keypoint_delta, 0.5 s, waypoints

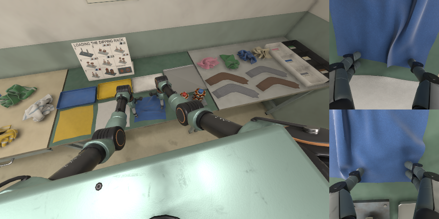R -36 751 482, -7 100 -1, -23 -1 97, 93, tips 0 -55 146, 12 53 147, -12 57 147. L -225 753 417, 6 100 2, 24 1 -97, 107, tips 0 63 145, 12 -59 147, -12 -63 146. Base. Camera 769, 0 88 48, 100 0 0

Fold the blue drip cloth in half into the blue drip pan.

R496502509502499490498501506t500495500i500505500m500502500 L498502501504499483496501513t500509499i500491499m500497500 B499500500
